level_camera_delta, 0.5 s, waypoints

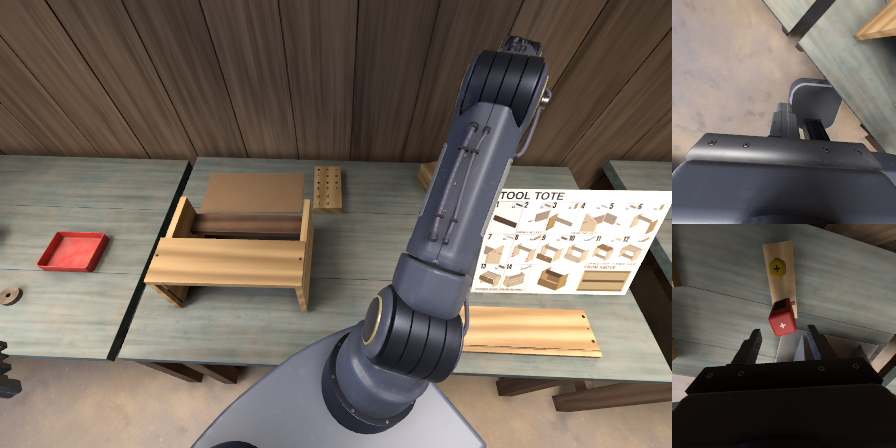R 359 563 629, -1 100 0, 96 1 28, 65. L -507 549 62, -1 100 1, 79 1 61, 0. Base. Head -38 56. Camera 832, 0 83 56, 100 0 0

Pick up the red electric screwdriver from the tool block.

R500513500500497500500 L500500500 B500500500 E500500
